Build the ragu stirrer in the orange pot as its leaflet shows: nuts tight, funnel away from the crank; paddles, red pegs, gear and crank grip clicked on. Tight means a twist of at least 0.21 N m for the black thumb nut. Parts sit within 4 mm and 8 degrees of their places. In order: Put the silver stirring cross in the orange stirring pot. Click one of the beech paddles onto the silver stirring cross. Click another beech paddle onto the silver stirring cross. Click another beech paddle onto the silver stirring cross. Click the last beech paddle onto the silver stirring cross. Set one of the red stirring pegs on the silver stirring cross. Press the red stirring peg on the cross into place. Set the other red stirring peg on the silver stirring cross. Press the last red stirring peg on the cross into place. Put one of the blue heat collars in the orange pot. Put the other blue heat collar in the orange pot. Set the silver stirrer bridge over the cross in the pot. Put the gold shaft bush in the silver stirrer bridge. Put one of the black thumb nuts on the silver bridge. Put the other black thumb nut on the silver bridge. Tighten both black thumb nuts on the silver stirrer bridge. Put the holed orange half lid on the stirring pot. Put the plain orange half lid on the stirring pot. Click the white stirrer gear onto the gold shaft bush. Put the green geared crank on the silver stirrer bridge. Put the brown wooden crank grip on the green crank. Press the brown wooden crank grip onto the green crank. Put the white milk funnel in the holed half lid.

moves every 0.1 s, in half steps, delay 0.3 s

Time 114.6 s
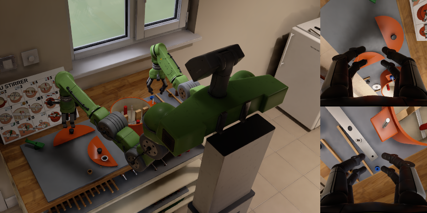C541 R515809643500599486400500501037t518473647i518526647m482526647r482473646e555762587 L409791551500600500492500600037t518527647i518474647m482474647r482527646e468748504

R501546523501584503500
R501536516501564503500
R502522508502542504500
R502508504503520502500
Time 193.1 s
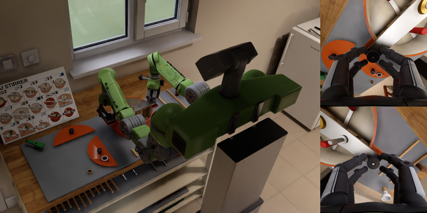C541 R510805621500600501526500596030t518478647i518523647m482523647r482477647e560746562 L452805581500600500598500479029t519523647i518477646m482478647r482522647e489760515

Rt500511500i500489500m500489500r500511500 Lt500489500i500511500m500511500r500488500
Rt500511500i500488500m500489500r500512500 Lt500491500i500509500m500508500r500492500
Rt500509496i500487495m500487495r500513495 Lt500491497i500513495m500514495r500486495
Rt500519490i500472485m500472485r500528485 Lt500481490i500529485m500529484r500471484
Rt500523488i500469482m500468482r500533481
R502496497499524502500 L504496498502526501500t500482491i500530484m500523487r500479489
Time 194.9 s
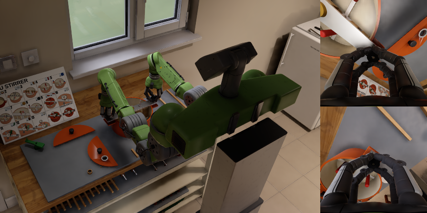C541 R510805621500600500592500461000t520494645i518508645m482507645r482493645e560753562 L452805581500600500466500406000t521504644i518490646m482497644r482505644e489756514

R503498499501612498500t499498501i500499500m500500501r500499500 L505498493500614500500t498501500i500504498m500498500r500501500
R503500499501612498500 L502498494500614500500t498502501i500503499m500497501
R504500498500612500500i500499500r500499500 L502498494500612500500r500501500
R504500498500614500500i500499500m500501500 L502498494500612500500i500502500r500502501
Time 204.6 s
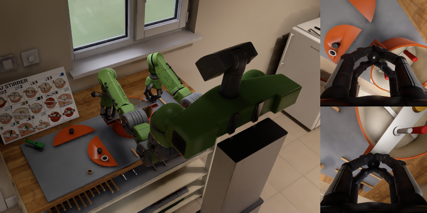C541 R510805621500600500409500541000t520493645i518509646m482505645r482495645e558765565 L452805581500600500536500593001t520508645i518490646m482493645r482507645e490751513

R502498497500604500500t498499501m500503501e501500503 L502500497500604500500e498500503
R502498497500566500500i500500501r500498501 L504500498500564500500
Rt499499501r500498501
Rm500502501 L502500497500504500500
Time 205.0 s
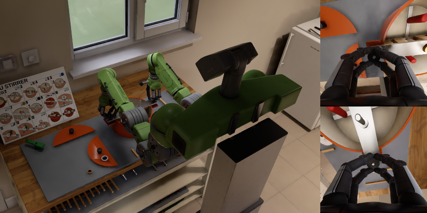C541 R510805621500600500469500595000t520492645i518508646m482506645r482494645e558766565 L452805581500600500594500535002t520508646i518490647m482492646r482508645e490748513

hold
R501500496500500500500
hold
Ri500501500r500498501
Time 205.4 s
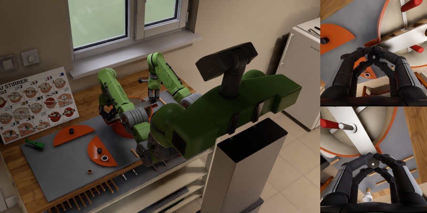C541 R510805621500600500489500599001t520492646i518509646m482508646r482493646e558766565 L452805581500600500599500516003t520508646i518489647m482492646r482508646e490748513

Rt499498500 Li500501500
Rt499496500i500503500m500504501r500495501 Lt499504501i500498500m500496501r500504501
Rt499491501i500508501m500509501r500490501 Lt499509501i500493500m500491501r500509501
Rt499489501i500511501m500512501r500488501 Lt499512501i500490500m500488501r500512501
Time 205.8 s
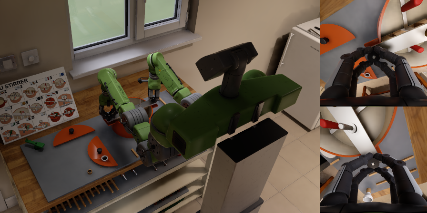C541 R510805621500600500489500599001t520492646i518509646m482508646r482492646e558766565 L452805581500600500599500516003t520508646i518489647m482492646r482508646e490748513

Rt499491500i500510500m500511500r500489500 Lt499510500i500491500m500489500r500510500
Ri500506500 Lt499505500i500493500
Rm500503500r500497500 Li500498500m500497500
Lr500501500
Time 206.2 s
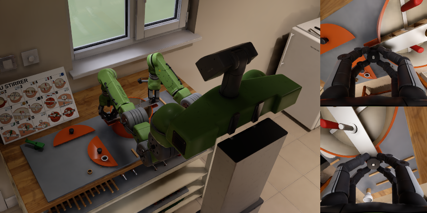C541 R510806621500600500489500599019t519482647i518517647m482517647r482483646e558766565 L452806581500600500599500516020t519518647i518482647m482483647r482517647e490748513

R504498498500492500500 L503498499500492500500
R504498498500454500500m500499500 L501498498500454500500
R504498498500412500500r500501500 L501498498500412500500
R502498497500392500500 L502498497500392500500m500501500
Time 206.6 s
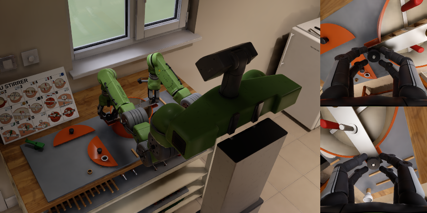C541 R510805621500600500488500599026t518479646i518521647m482522646r482478646e558766565 L452805581500600500599500517027t518521647i518479647m482478647r482521646e490748513

R502498497500388500500 L502498497500388500500
R502496497502388501500 L502500497500388500500
R502498497500388500500 L501498498502388501500
R502498497500388500500 L501498498500388500500
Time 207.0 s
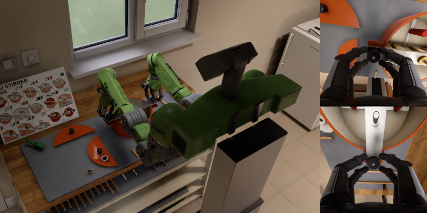C541 R510806621500600500430500572026t518479646i518521647m482521646r482479646e558765565 L452805581500600500568500573027t518521647i518479647m482479647r482521646e490751514

R502498497500388500500 L502498497500388500500
R501498498500388500500 L502498497500388500500
R501498498500388500500 L502498497500388500500
R502498497500388500500 L501498498500388500500
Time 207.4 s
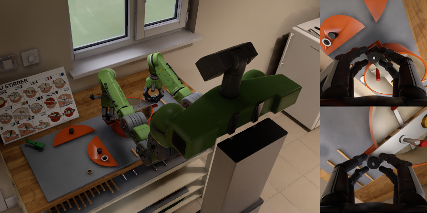C541 R510806621500600500400500495026t518479646i518521647m482521646r482479646e558764564 L452806581500600500490500600027t518521647i518479647m482479647r482521646e489755514

R502498497500390500500 L501500498498390499500
R502498497500390500500 L501498498500390500500
R502498497502388501500 L501496496500388500500
R502498497502388501500 L502498497500388500500
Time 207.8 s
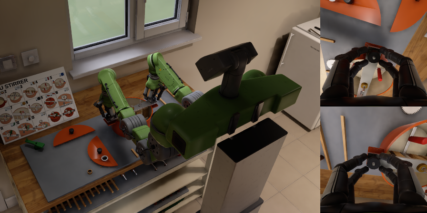C541 R510805621500600500437500422026t518479646i518521647m482521646r482479646e559762564 L452806581500600500419500559027t518521647i518479647m482479647r482521646e489759514

R502498497500388500500 L501498498500388500500
R501498498500388500500 L502498497500388500500
R501496498502388501500 L501500496498390499500
R504498498502390501500e499492502 L501498498500390500500e497500508
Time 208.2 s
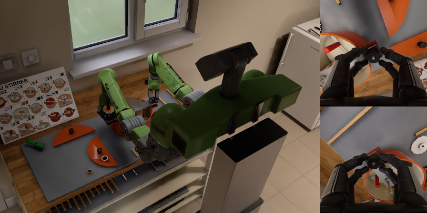C541 R510806621500600500516500401026t518479646i518521647m482521646r482479646e559759563 L452805581500600500402500479027t518521647i518479647m482479647r482521646e489762515

R502498497500388500500 L502498497500388500500
R502498497501388498500 L502498497500388500500
R502498497502390501500 L502498497500388500500
R501500498500388500500 L502498497500388500500
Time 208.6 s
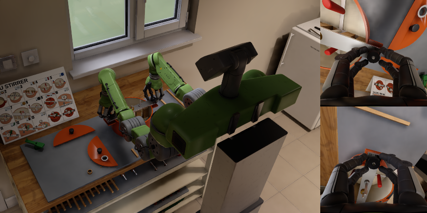C541 R510805621500600500584500446026t518479646i518521647m482521646r482479646e560757563 L452806581500600500450500413027t518521647i518479647m482479647r482521646e488763516

R503498499500388500500 L502498497500388500500
R502496497500388500500 L499496497500390500500
R502498497502388501500 L502498497500388500500
R501498498500390500500 L502496497502388501500
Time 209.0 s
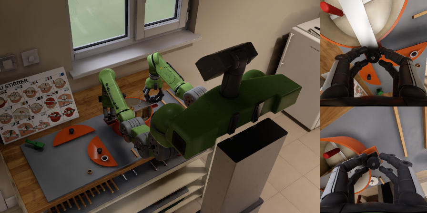C541 R510805621500600500596500527026t518479646i518521647m482521646r482479646e560753563 L452806581500600500532500405027t518521647i518479647m482479647r482521646e488765516

R502498497500398500500 L502498497500396500500
R502498497500434500500 L501496498500436500500
L502498497500478500500
hold
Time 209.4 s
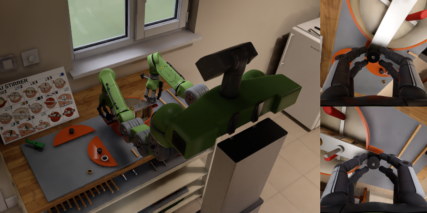C541 R510805621500600500545500590026t518479646i518521647m482521646r482479646e560749562 L452806581500600500592500460027t518521647i518479647m482479647r482521646e488766516

R501498498
hold
Rt500502500i500497500m500498500r500502500 Lt500497500i500503500m500503500r500498500
Rt500508500i500491500m500492500r500508500 Lt500491500i500508500m500508500r500492500
Rt500503500i500495499m500496499r500504499 Lt500496499i500505499m500505499r500496499
